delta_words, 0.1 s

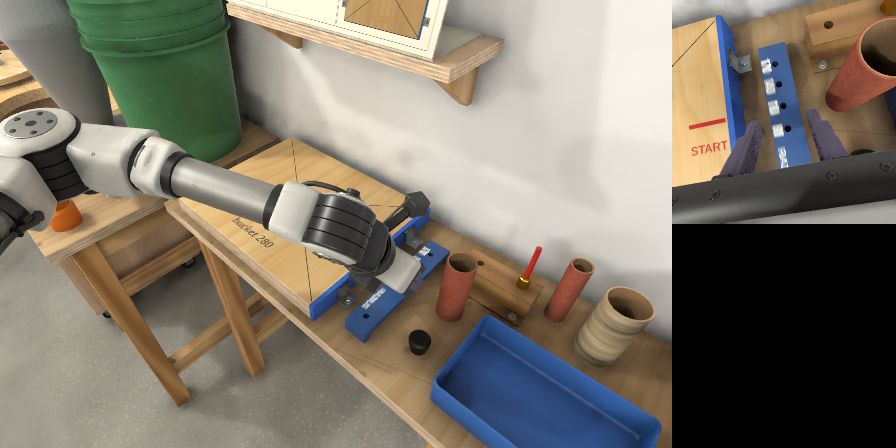R 85 479 404, 40 82 41, 72 0 -70, 52. Base. Camera 534, -2 68 73, 100 3 0

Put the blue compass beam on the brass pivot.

R down 21 tipaway 0 B500500500
